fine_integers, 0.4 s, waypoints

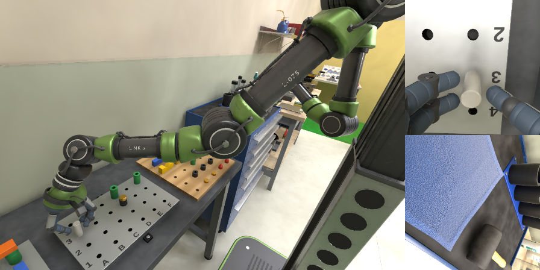R 382 -394 1094, 65 -37 -67, 58 -33 74, 126, tips 0 -75 146, 12 74 147, -12 74 147. L 532 598 919, 0 -3 -100, 9 100 -3, 25, tips 0 22 145, 12 -20 147, -12 -19 146. Base. Camera 80 728 1439, 45 -76 -47, -82 -56 11
38227,-39415,109427,20462,11837,5317,12610,0,-7488,14558,1151,7371,14671,-1151,7371,14671,53211,59789,91925,-1411,-31356,514,2454,0,2183,14495,1152,-2041,14676,-1152,-1920,14617,0,0,0

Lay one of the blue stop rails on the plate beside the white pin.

38211,-39426,109430,20467,11836,5325,12610,0,-7483,14560,1152,7360,14675,-1152,7360,14675,54091,54146,95649,-3566,-31212,487,2830,0,2295,14489,1151,-2290,14691,-1152,-2275,14631,18,-2,-2
